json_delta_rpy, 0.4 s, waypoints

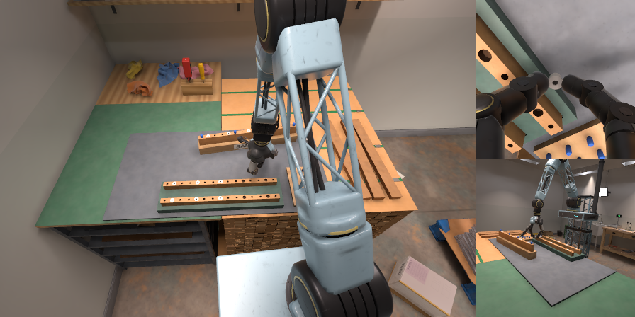R 591 44 94, 1 1 -100, 77 -64 0, 13, tips 0 -19 176, 30 115 165, 0 17 179, -30 112 167. Camera 14 195 939, 60 -7 -80, -11 -99 0

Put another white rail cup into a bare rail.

{"arm": {"position": {"x": -58.3, "y": 32.8, "z": 21.2}, "rotation": {"roll": -0.3, "pitch": 0.4, "yaw": 16.9}, "grip": 0.00, "thumb": {"thumb_x": 0.0, "thumb_y": 3.9, "thumb_z": -1.0}, "index": {"index_x": 0.0, "index_y": -0.9, "index_z": 0.7}, "middle": {"middle_x": 0.0, "middle_y": -5.9, "middle_z": -1.6}, "ring": {"ring_x": 0.0, "ring_y": -0.8, "ring_z": 0.5}}}
